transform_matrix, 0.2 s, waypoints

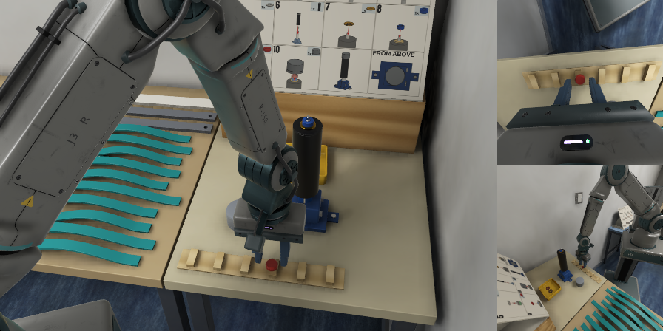R 282 -380 42, 0 -1 -100, 41 91 0, 34. Base. Camera -243 -248 762, 72 -14 -68, -24 -97 -5
matrix: -0.912 0.410 0.001 0.282 0.410 0.912 -0.006 -0.380 -0.003 -0.005 -1.000 0.042; gripper: 0.034
base: 0.000 0.000 0.000

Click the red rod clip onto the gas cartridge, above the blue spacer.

matrix: -0.914 0.406 0.001 0.282 0.406 0.914 -0.011 -0.380 -0.005 -0.009 -1.000 0.040
